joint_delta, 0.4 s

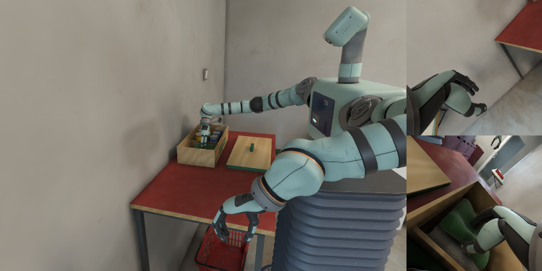R joints 48 53 -37 53 133 -94 -57, 528 -364 61, 0 0 -100, 17 98 0, 39, tips 13 14 104, 18 65 105, 3 65 105. L joints 39 115 -56 112 117 -33 6, 406 469 210, 0 0 -100, -98 20 0, 30, tips 13 -18 105, 18 -60 105, 3 -60 105. Torso joints 317. Base. Camera 442 850 564, 8 -94 -34, -100 -8 0

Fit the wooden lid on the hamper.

R505517501525510491524499t500500500i500500500m500501500 L500500500500500500500501t500500500i500500500m500500500
